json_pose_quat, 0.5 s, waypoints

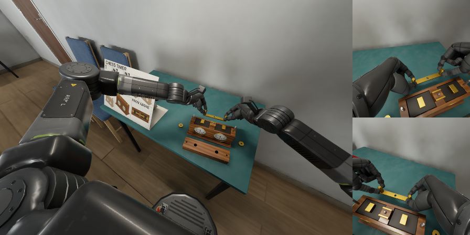R 543 -39 897, 1 55 -84, 100 -1 0, 1, tips 15 36 124, 16 58 126, 7 45 63, -10 42 56, -22 42 50. L 544 70 899, 0 -55 -84, -100 0 0, 2, tips 15 -34 124, 16 -56 126, 7 -45 63, -10 -43 56, -22 -42 51. Base. Camera 99 32 1348, 59 27 -76, 39 -92 -3
{"right": {"position": [0.543, -0.039, 0.897], "rotation": [0.199, -0.681, -0.675, -0.204], "gripper": 0.001, "thumb": [0.015, 0.036, 0.124], "index": [0.016, 0.058, 0.126], "middle": [0.007, 0.045, 0.063], "ring": [-0.010, 0.042, 0.056], "little": [-0.022, 0.042, 0.050]}, "left": {"position": [0.544, 0.070, 0.899], "rotation": [0.201, 0.677, -0.679, 0.203], "gripper": 0.002, "thumb": [0.015, -0.034, 0.124], "index": [0.016, -0.056, 0.126], "middle": [0.007, -0.045, 0.063], "ring": [-0.010, -0.043, 0.056], "little": [-0.022, -0.042, 0.051]}, "base": [0.000, 0.000, 0.000]}

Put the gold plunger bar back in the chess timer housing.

{"right": {"position": [0.487, -0.040, 0.936], "rotation": [0.202, -0.676, -0.680, -0.198], "gripper": 0.000, "thumb": [0.016, 0.050, 0.120], "index": [0.018, 0.044, 0.121], "ring": [-0.011, 0.042, 0.056], "little": [-0.021, 0.042, 0.050]}, "left": {"position": [0.486, 0.070, 0.938], "rotation": [0.197, 0.682, -0.674, 0.201], "gripper": 0.000, "thumb": [0.016, -0.047, 0.120], "index": [0.018, -0.042, 0.121], "ring": [-0.010, -0.044, 0.055]}}
